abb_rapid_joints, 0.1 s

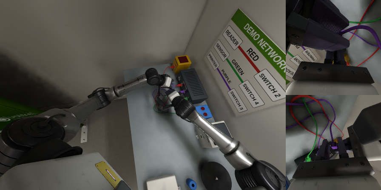R joints 64 19 -93 96 -148 38 -72, 534 95 114, 45 64 -63, 0 70 71, 25. L joints 28 25 -32 98 52 -58 46, 586 111 119, 50 -61 -62, 0 71 -70, 7. Torso joints 382. Base. Head 40 65. Camera 207 39 709, 32 27 -91, 64 -77 0
T_ROB_R: MoveAbsJ [64.5,18.7,-92.9,95.6,-147.8,37.8,-71.5], vmax, fine, tool0;
T_ROB_R: g_MoveTo 25.0;
T_ROB_L: MoveAbsJ [28.3,25.4,-32.4,98.2,51.6,-57.9,45.6], vmax, fine, tool0;
T_ROB_L: g_MoveTo 6.7;
Set_torso [382.1];
Set_base [0.0,0.0,0.0];
Set_head [40.0,64.9];

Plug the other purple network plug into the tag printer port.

T_ROB_R: MoveAbsJ [64.2,17.9,-93.0,94.3,-147.8,37.3,-71.8], vmax, fine, tool0;
T_ROB_L: g_MoveTo 0.0;
Set_base [-0.1,0.0,0.0];
Set_head [39.9,64.9];
